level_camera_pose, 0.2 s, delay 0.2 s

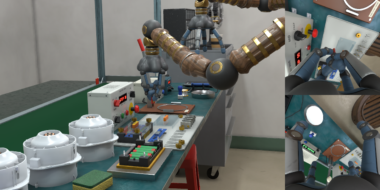R 295 152 1985, 0 100 0, -32 0 -95, 195, tips 0 -110 179, 109 0 179, 0 109 179, -109 0 179. L 35 315 1631, -1 100 0, 71 1 70, 0, tips 0 -15 153, 10 0 178, 0 25 112, -10 -1 179. Base. Camera 426, -1 18 98, 100 3 0
R574538746500600500468500405195t500500500i500500500m500500500r500500500 L509579658499600500571501570000t500500500i500500500m500500500r500500500 B500500500

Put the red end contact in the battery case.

L508579633501600500595499532000t500498499i493500496m500501501r507500497
